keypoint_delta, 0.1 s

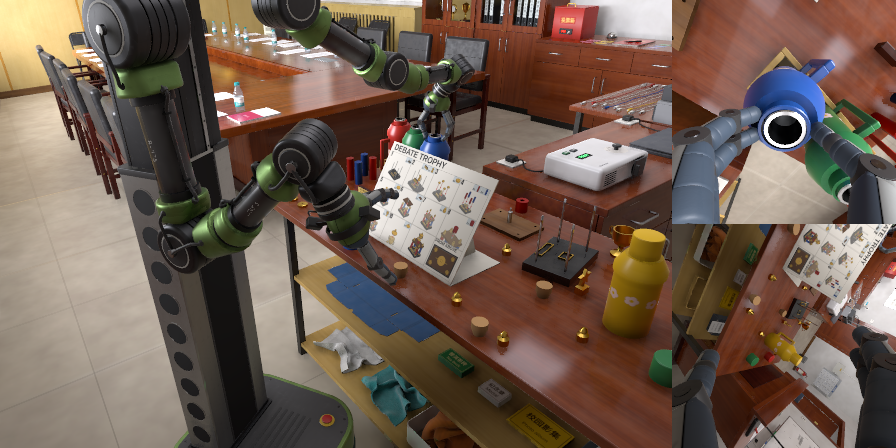R 68 418 754, 56 60 57, 3 -70 71, 126, tips 0 -75 146, 12 74 147, -12 74 147. L 318 549 1692, 0 100 0, -90 1 44, 48, tips 0 34 146, 12 -31 147, -12 -31 147. Base. Camera 776, -2 46 89, 100 5 0

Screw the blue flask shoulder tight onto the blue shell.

R500500500 L501501500505500498493500502t500492498i500505499m500505499 B500500500
